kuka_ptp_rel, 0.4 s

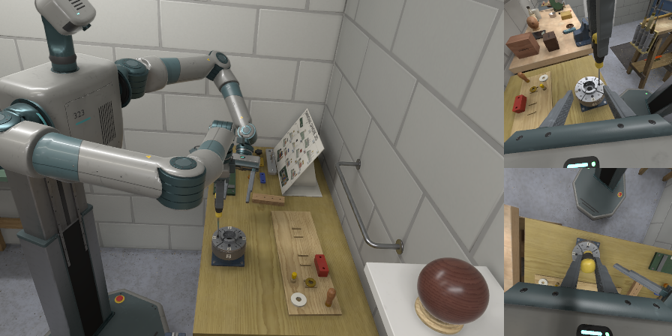R joints 87 -6 -98 98 -94 83 -102, 447 170 251, 0 -1 -100, -45 89 -1, 31. L joints 75 77 -110 115 -45 29 -84, 467 277 197, 17 -77 -61, -98 -22 0, 75. Torso joints 915. Camera 843 -751 1043, -25 80 -54, 93 35 8

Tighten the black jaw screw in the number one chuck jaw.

R: PTP_REL {A1 -1.16, A2 0.11, A3 1.15, A4 0.20, A5 -1.28, A6 1.33, A7 48.37}
R: GRIP(21.2)
